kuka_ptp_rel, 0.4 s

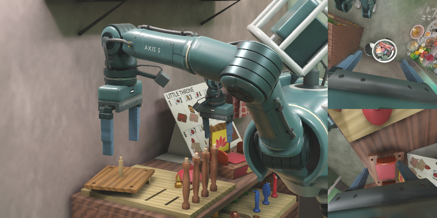R joints 118 80 -114 109 -91 99 -44, 380 -437 927, -5 -15 -99, 95 -30 0, 81. L joints -1 127 18 103 129 -95 21, 357 381 1113, 0 0 -100, 0 100 0, 110. Torso joints 318. Base. Camera -118 1357 1403, 36 -91 -20, -93 -37 0

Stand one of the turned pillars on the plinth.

R: PTP_REL {A1 1.25, A2 -4.64, A3 6.66, A4 10.57, A5 9.06, A6 0.63, A7 -4.26}
R: GRIP(39.6)
